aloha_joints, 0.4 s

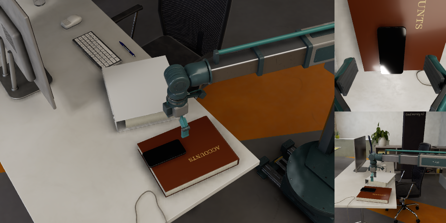R joints 21 88 139 139 0 -88 -12, 742 -259 901, 0 0 -100, 15 99 0, 96. Torso joints 667. Base. Camera 1345 568 2112, -38 -55 -74, -81 59 -3
[0.360, 1.533, 0.139, 0.139, 0.003, -1.531, -0.208, 1.00, 0.667, 0.000, 0.000, 0.000]

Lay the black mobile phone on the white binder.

[0.357, 1.516, 0.144, 0.144, 0.001, -1.515, -0.201, 1.00, 0.667, 0.000, 0.000, 0.000]
